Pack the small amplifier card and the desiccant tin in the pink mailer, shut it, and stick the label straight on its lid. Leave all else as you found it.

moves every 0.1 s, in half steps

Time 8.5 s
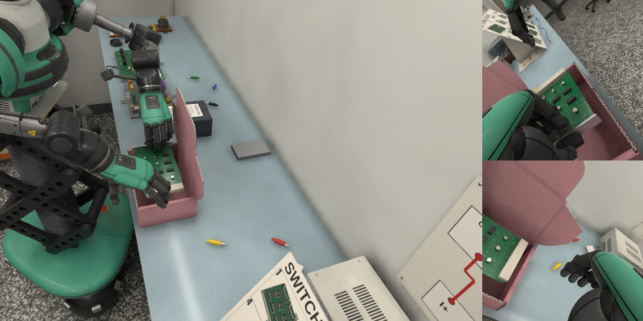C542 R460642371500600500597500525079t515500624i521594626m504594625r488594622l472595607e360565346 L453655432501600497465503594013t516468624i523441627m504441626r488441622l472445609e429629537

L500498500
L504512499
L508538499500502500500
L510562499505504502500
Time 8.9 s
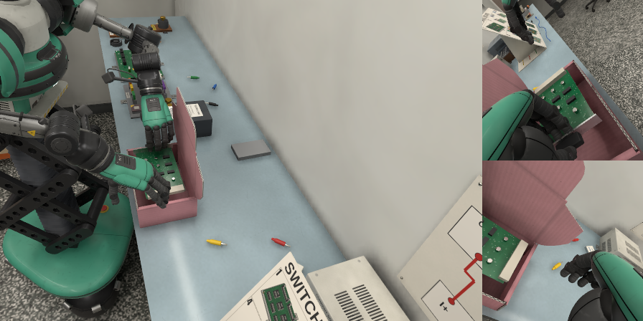C542 R460642371500600500597500525079t515500624i521594626m504594625r488594622l472595607e360565346 L454659432501600497466503594013t516468624i523441627m504441626r488441622l472445609e428630537

L509572495512502504500t500475491i497519492r500506497
L505566490516500505500
L501556491519500506500
L501544496522500507500e510490463
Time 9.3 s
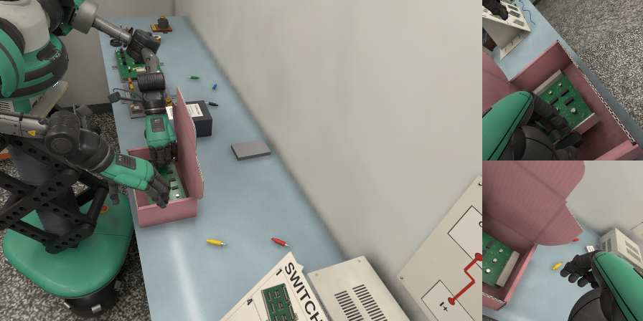C542 R460642371500600500597500525079t515500624i521594626m504594625r488594622l472595607e360565346 L455672431497600508467491594012t516468624i520441626m504441625r488442621l472445609e428632532

L499536498523500507500
L500532500522500507500t500474490i499518493r501503499
L499528503519500506500
L499522504514500504500t501472489i500516494m500503499r500501500
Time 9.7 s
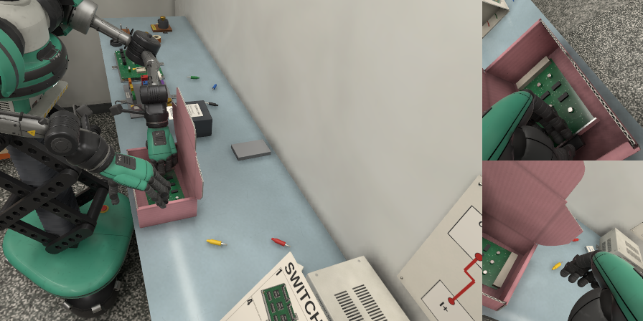C542 R460642371500600500597500525079t515500624i521594626m504594625r488594622l472595607e360565346 L455679432492597523467476591000t514456621i519449624m504445624r488445620l472445609e430630525

L499512503507500502500t503487495m500503499l500502500
Li501511496m500503499
Lt503487495
Lt503486494i499512495m500503499l501502500
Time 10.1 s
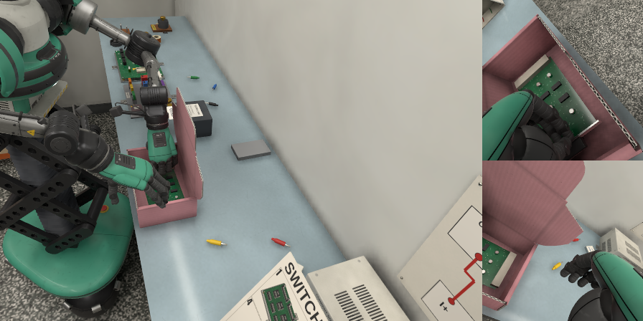C542 R460642371500600500597500525079t515500624i521594626m504594625r488594622l472595607e360565346 L455679432491596525467473591000t515456621i521449624m504447623r488445620l472447609e430629523

Lt502489496i499510496l500501500
Lt501496499i500503499m500501500
L498510505t500501500i501499500m500499500l500498500
L498508505i500498500m500498500r500498500l500497500
L497502503t500502500i500498500m500497500r500497500l500496500
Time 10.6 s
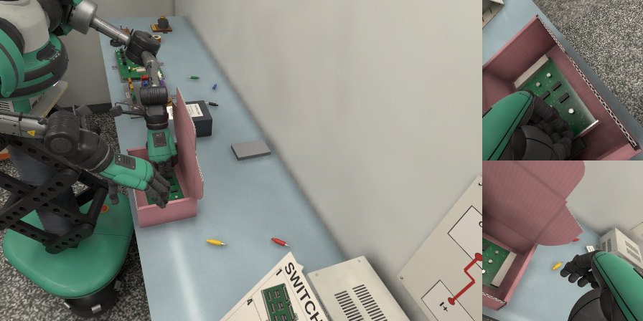C542 R460642371500600500597500525079t515500624i521594626m504594625r488594622l472595607e360565346 L455679432491596525468473591000t515456620i521447625m504447623r488445620l472447609e430630523

L499474503t500503501i500498500m500497500r500497500l500497500
L498436501t500509502i500493500m500493501r500494500l500494500
L497396499t500515503i500487500m500489501r500491501l500490500
L493380504499496498500m500490501r500492501l499488500
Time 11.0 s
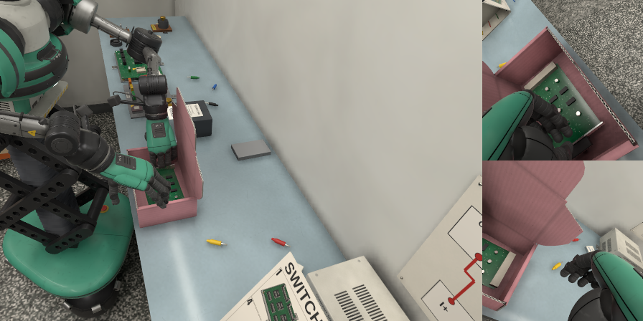C542 R460642371500600500597500525079t515500624i521594626m504594625r488594622l472595607e360565346 L455668432491596525467473591010t515464622i521440625m504439624r488438621l472439609e432626523

L482392534499482496500t500508502m500494501r500495501l500492500
L471416569496466493500t500504501l501495500e503476571
L463436602494454489500r500499500
L462446617492446490500m500499500
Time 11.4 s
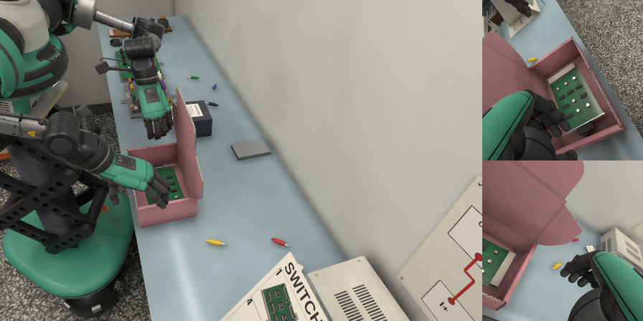C542 R460642371500600500597500525079t515500624i521594626m504594625r488594622l472595607e360565346 L450649443492598520449478583025t515473624i521433625m504433625r488433622l473431609e433620535

L468452623492442490500
L480454621492442490500
L501454620492444490500
L518454621492446490500
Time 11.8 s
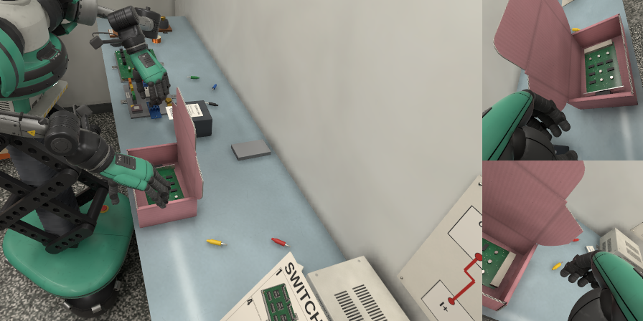C542 R460642371500600500597500525079t515500624i521594626m504594625r488594622l472595607e360565346 L446639467493599510419489558026t515473624i521433625m504432625r488433621l473430609e426619556

L535454621493446492500
L545454620493446492500
L552456620493446492500e444470576
L549458612492450490500e445468568
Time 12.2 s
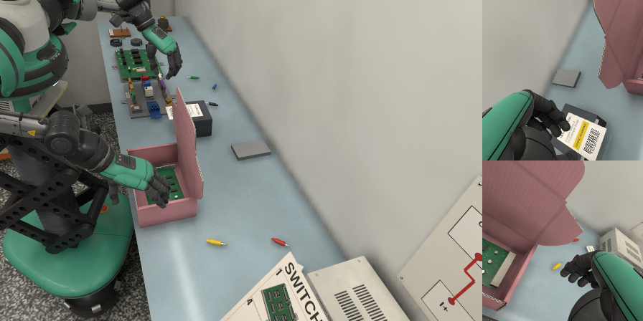C542 R460642371500600500597500525079t515500624i521594626m504594625r488594622l472595607e360565346 L454630491497600502403497524026t515473624i521433625m504432625r488433621l473430609e415615573

L532472574496468493500
L512488530499486498500
hold
hold
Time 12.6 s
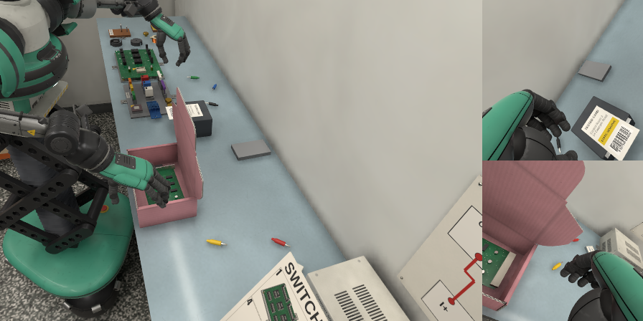C542 R460642371500600500597500525079t515500624i521594626m504594625r488594622l472595607e360565346 L458626501500600500400500510026t515473624i521433625m504432625r488433621l473430609e410612578

hold
B500498501
B499494504
L499500498 B498487508
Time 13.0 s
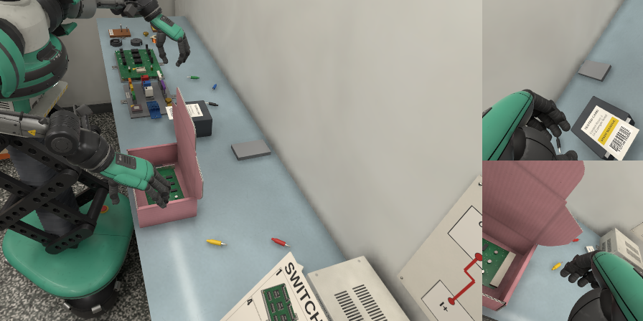C542 R460642371500600500597500525079t515500624i521594626m504594625r488594622l472595607e360565345 L458626500500600500400500509026t515473624i521433625m504432625r488433621l473430609e410612577

B496479513
B495472518
B494465522
B494460525
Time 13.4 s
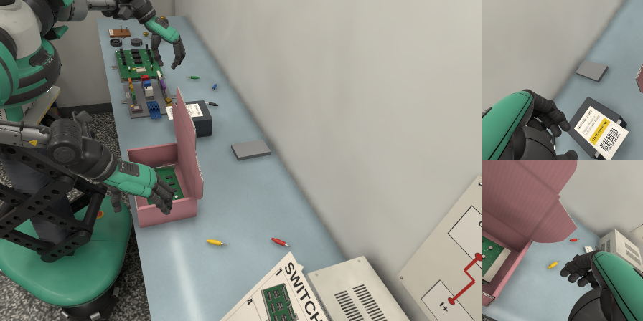C542 R463642365500600500596500529079t515500624i521594626m504594625r488594622l472595607e364565335 L455626494500600500400500505026t515473624i521433625m504432625r488433621l473430609e403612569

B493455529
B493451532
B492447534
B492445534
